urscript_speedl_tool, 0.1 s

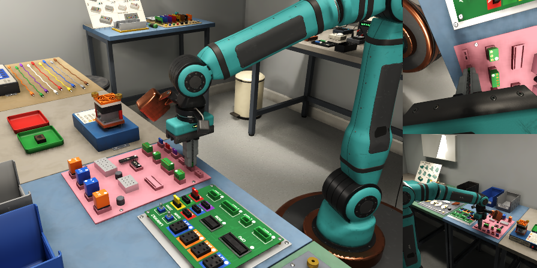R -27 486 818, 0 100 0, -82 0 -57, 4. Camera 512, 0 45 89, 100 0 0

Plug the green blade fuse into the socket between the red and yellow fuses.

speedl(in_tool([0.037, 0.031, -0.097, 0.00, 0.00, 0.00]), a=5)
rq_move(255)
